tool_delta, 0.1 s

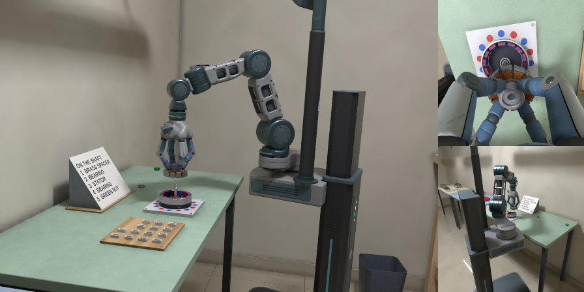R -136 312 1426, 0 100 1, -44 -1 90, 29, tips 0 -23 156, 25 0 157, 0 25 158, -24 0 157. Base. Camera 456, 1 16 99, 100 -5 0

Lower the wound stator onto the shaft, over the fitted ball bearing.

R507476505500500500485t500517491i472500484m500469482r529500483 B500500500
